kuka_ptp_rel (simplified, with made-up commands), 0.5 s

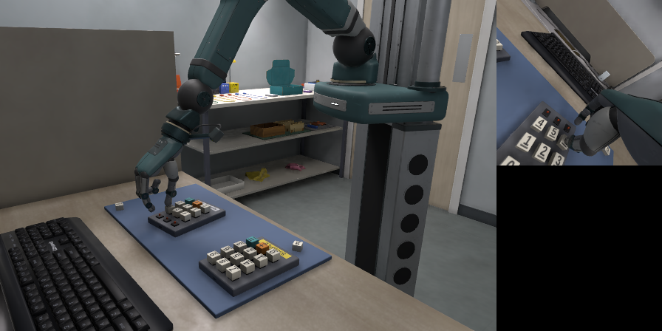R joints -24 53 96 -3 -5, 613 261 53, -2 -6 -100, 88 47 -4, 13, tips 15 27 124, 16 65 125, 6 44 74. Torso joints 638. Camera 586 1008 365, -21 -93 -30, -98 22 0

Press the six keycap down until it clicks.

PTP_REL {A1 -0.03, A2 -2.90, A3 1.46, A4 1.32, A5 0.02}
GRIP(9.0)
SET_thumb({thumb_x -0.5, thumb_y -0.1, thumb_z -1.0})
